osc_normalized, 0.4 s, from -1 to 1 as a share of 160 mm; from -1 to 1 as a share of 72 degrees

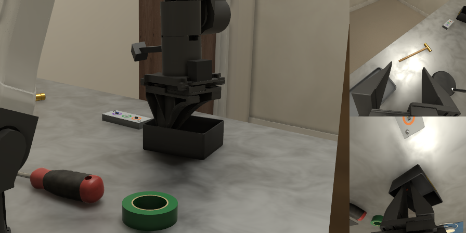R 416 -211 24, -3 -9 -100, 99 -12 -2, 13. L 369 315 118, 58 -50 -65, -72 -68 -12, 75. Camera -179 -813 291, 69 67 -28, 70 -71 2

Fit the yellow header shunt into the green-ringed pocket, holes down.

[-0.019, 0.005, -0.004, 0.004, 0.009, 0.000, 0.66, 0.000, 0.000, 0.000, 0.000, 0.000, 0.000, -1.00]
